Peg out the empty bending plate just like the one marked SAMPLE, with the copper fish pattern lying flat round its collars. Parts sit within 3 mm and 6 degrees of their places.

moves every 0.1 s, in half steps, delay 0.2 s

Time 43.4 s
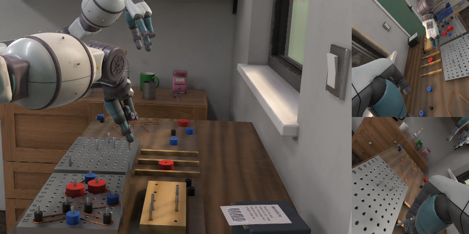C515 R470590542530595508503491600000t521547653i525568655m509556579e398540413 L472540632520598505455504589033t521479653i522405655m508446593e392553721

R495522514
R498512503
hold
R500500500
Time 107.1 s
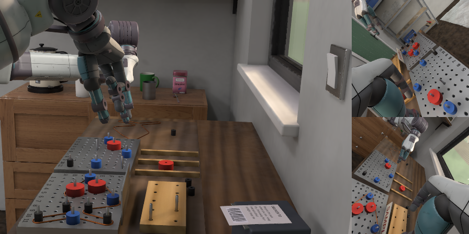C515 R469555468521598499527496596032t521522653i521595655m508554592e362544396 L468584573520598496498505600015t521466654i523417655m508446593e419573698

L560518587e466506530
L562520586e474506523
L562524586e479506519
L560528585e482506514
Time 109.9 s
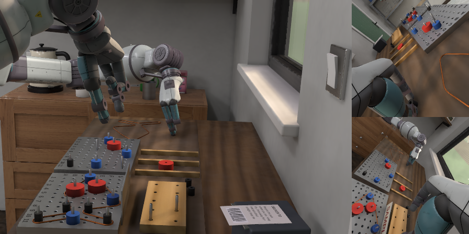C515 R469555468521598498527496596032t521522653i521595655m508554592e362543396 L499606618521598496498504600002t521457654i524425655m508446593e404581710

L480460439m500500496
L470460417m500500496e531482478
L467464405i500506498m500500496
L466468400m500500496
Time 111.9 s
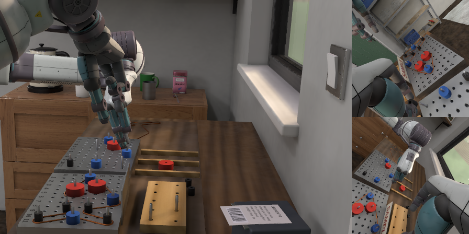C515 R469555468521598498527496596032t521522653i521595655m508554592e362543396 L468590527520598497498504600001t521456653i524425654m509445579e442571661

hold
L500500500
hold
hold
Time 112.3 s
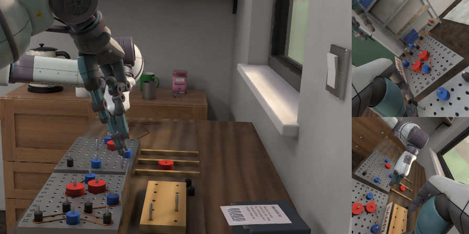C515 R469555468521598498527496596032t521522653i521595655m508554592e362543396 L468592526520598496498504600001t521456653i524425654m509445579e442573660

L500502503
L499506504
L500512503
L500514500
hold
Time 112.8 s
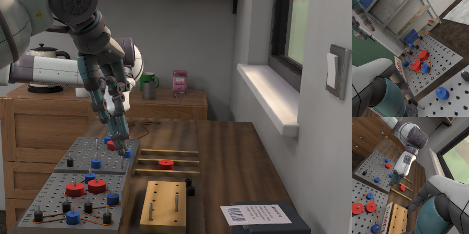C515 R469555468521598498527496596032t521522653i521595655m508554592e362543396 L468593526520598496498504600001t521456653i524425654m509445579e442574660

L500502500
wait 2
L500512500
L500526500
L500534500
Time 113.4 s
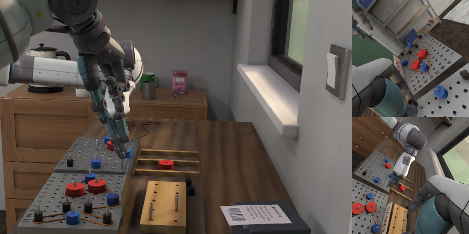C515 R469555468521598498527496596032t521522653i521595655m508554592e362543396 L468595526520598496498504600001t521456653i524425654m509445579e442575660

L500532500t502495499i501504499m500499500
L500522500t500498500i500501500m500499500
Lt500501500i500499500m500501500
Lm500501500
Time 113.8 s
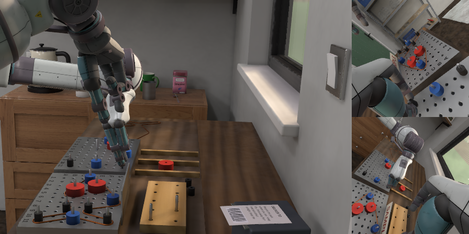C515 R469555468521598498527496596032t521522653i521595655m508554592e362543396 L468601526520598496498504600001t521456653i524425654m509445579e441579661

Lt500501500i500499500
Lt500501500
L500502500t500503500i499497500
Lt500506500i499495500m500500502
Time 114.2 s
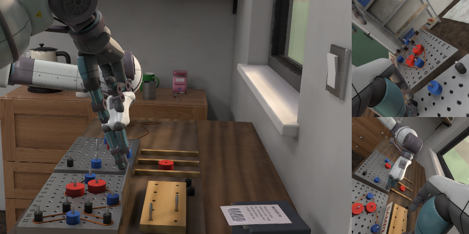C515 R469555468521598498527496596032t521522653i521595655m508554592e362543396 L468602526520598496498504600003t521458653i524424655m509445579e441579661

Lm500501505
Li500498500m500500510
R503504507500504500500 L500492500t501503500
R508510520500510500500 L500476500t501503500e504480501
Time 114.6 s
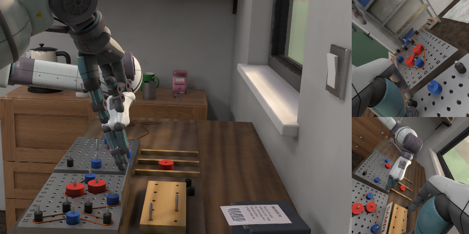C515 R469555468521598498527496596032t521522653i521595655m508554592e362543396 L468602526520598496498504600009t521462653i523419655m509446581e441580661

R514520539500516500500 L499456502m500500503
R521528560500524500500 L501436506t500501500m500500503
R527536573498532499500 L500422517t500499500
R530542583498536499500 L503412534500498500500t500499500m500500502
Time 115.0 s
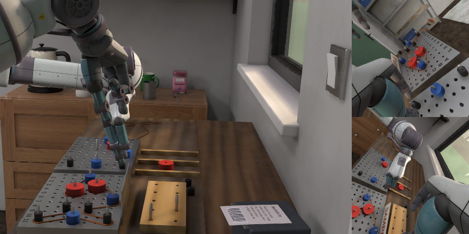C515 R470557473520598497534496594032t521522653i521595655m508554592e363543397 L468597526520598496498504600013t522465653i523419655m509446589e442576661

R531544588501536498500 L503414554500496500500e490450535
R531546591501536498500 L503422568500494500500m500500501e481454550
R532548589500538497500e562480527 L504434581500494500500e474466557
R532546589500538497500e569478534 L503444588500494500500e467476563
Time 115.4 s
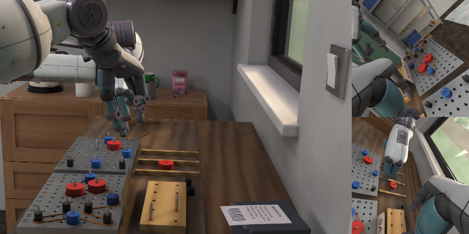C515 R476565489518598492556497583032t521522653i521595655m508554592e371539400 L468580533521598496497505600012t522465653i523419655m509446592e441567665

R534548590500538497500e576476542 L504452594502494501500e463482569
R533550588500538497500e583476549 L505460597502494501500e461482565
R532552589500538497500e589476558 L506464598502492501500e456488569
R532552589500536497500e592478568 L505470600502492501500e451492568
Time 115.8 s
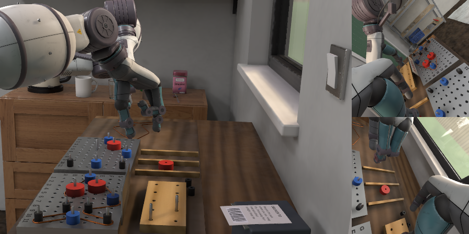C515 R483576507515598487576497564032t521522653i521595655m508554592e385534407 L468567551521598497492505600012t522465653i523419655m509446592e434561678

R533554588500536497500e596484576 L504474601500492503500e450496567
R534556586500536497500e596488583 L506476602500494500500e445496567
R530558578501534498500e587494584 L506480602500494500500
R524554566500528497500e574504575 L503484603502492501500
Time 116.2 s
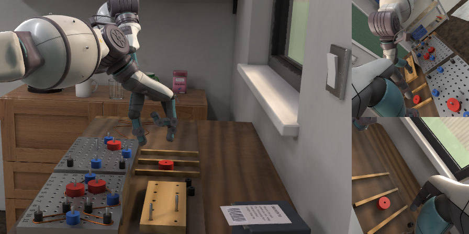C515 R490587525511598483591497542032t521522653i521595655m508554592e405530421 L469560572521598498487505599012t522465653i523419655m509446592e424560693

R516548546498520499500 L503486603502492501500
R510540527498512499500 L504486601502492501500
R503530512500506500500 L503488603502492501500
R501512506501502498500 L503490603502492501500
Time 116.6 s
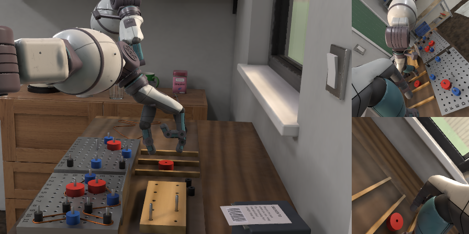C515 R495598539508598481597497522032t521522653i521595655m508554592e420530436 L470556595521598499482505598012t522465653i523419655m509446593e411559707

R500502500 L504494598502494501500e440496543
L504496587500494500500e443494538
L503496571500494500500
L502498556
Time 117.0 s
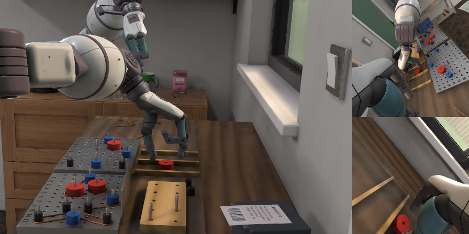C515 R495602541508598481598496520032t521522653i521595655m508554592e423531439 L471555616521598500477505597012t522465653i523419655m509446593e398560717

L502498536503498500500
L501500516
hold
hold
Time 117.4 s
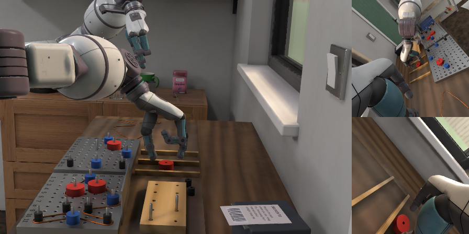C515 R495602541508598481598496520032t521522653i521595655m508554592e422531438 L471554629521598501474505596012t522465653i523419655m509446593e390560722

hold
R500508500
R500518500
R500524500
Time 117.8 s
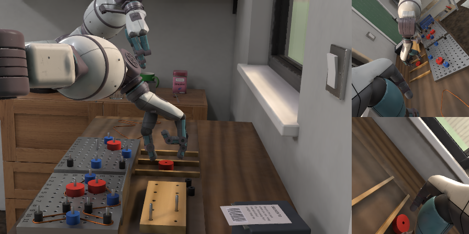C515 R495602541508598481598496520032t521522653i521595655m508554592e422531438 L471554629521598502474504596012t522465653i523419655m509446593e390560722

R500526500t500503500i500498500
R500520500t500506500i500495500
R500512500
R500504500t500504500i501495500
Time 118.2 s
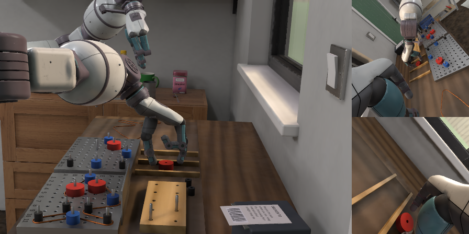C515 R495606541508598481598496520032t521522653i522595655m508554592e423533439 L471554629521598502474504596012t522465653i523419655m509446593e390560722

Rt500503500i501495500
Rt500503500i501495500
Rt500503500i500495500
Rt500504500i500495500
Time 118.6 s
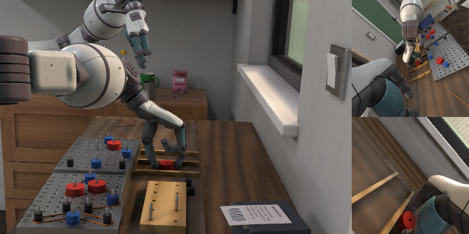C515 R495608541508598481598496520023t521528653i522589655m508554592e423533439 L471554629521598502474504596012t522465653i523419655m509446593e390560722

Rt500501500i500498500 Lt499505501i499493501
Rt500502499i500497499m500500497 Lt499520503i498480503
Rt500505499i500495499m500500496 Lt500532502i498462500
Lt500541498i499461497
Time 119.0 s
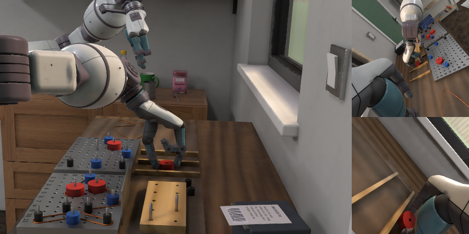C515 R495608541508598481598496520021t521529653i523586655m508554592e423533439 L471554629521598502474504596017t521467654i523415655m509446593e390560722

Rm500500496 Lt501531496i501473495
hold
Li500496499
hold
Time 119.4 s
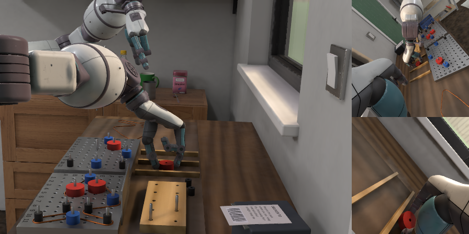C515 R495608541508598481598496520020t521529653i522585655m509554587e423533439 L471554629521598502474504596081t521510653i522372653m509446593e390560722

hold
R500486500t501508499i501492499m500500498 Lt500499500i500502501
R497468500500498500500m500500496 Lt500496501i500505502
R484448506500490500500i501492498e487484491 Lt500492501i500508502
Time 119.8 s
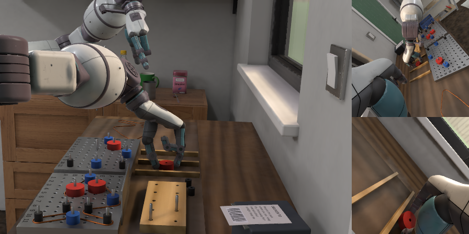C515 R495608541508598481598496520020t521529653i522585655m509554586e423533439 L471554629521598502474504596085t522513652i521370653m509446593e390560722

R467440511500480500500m500500496 Lt500490501i500510501
R453444518500472500500 Lt500489500i500509500
R443452521500466500500m500501497 Lt500490500i500508499
R440466521499464502500 Lt500490500i500508499
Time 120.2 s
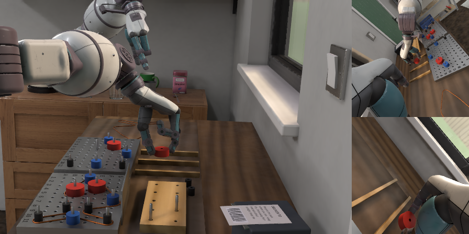C515 R491597542510598482595496529020t521529653i523584655m509554581e421530437 L471554629521598502474504596070t522504653i522382656m509446593e390560722

R439474523500464503500e476496475 Lt500490500i500509500
R439480523502464501500e477506474 Lt500495500i500505500
R440484521502462501500 Lt500496500i500505499
R440488521502462501500 Li500501500
